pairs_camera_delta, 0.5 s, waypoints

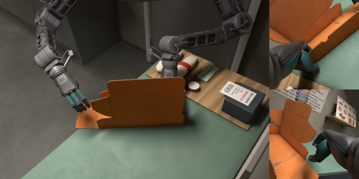R -187 51 873, 49 74 46, 33 33 -89, 42, tips 15 18 125, 21 75 125, 4 75 125, -13 75 121. L 131 28 994, 9 63 77, 13 -78 62, 20, tips 15 -27 124, 21 -61 126, 4 -63 125, -12 -62 122. Base. Camera 1608, -8 -67 -74

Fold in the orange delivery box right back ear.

R: position x=+0 y=+0 z=+0 rotation rx=+0.0 ry=+0.0 rz=+0.1 grip=+1 thumb thumb_x=+0 thumb_y=-1 thumb_z=-1 middle middle_x=+0 middle_y=+0 middle_z=+0 ring ring_x=+0 ring_y=-1 ring_z=+0 | L: position x=+0 y=+6 z=+7 rotation rx=+0.5 ry=-0.1 rz=+0.1 grip=-18 thumb thumb_x=+0 thumb_y=-9 thumb_z=+0 index index_x=+0 index_y=+10 index_z=+0 middle middle_x=+0 middle_y=+11 middle_z=+0 ring ring_x=+0 ring_y=+12 ring_z=+0 | base forward=+0 left=+0 turn_left=+0.0
